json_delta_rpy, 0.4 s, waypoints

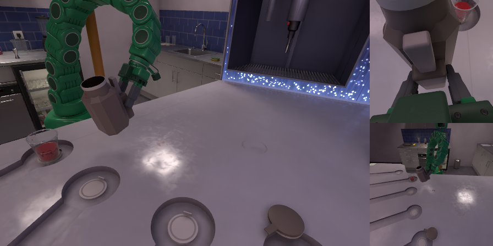R 420 424 1104, 46 -34 -82, -59 -81 1, 52. Camera 1024 630 1370, -87 1 -49, -1 100 4

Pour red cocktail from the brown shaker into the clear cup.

{"arm": {"position": {"x": 11.5, "y": 91.5, "z": -24.2}, "rotation": {"roll": -7.0, "pitch": -10.3, "yaw": 8.8}, "grip": 0.45}}
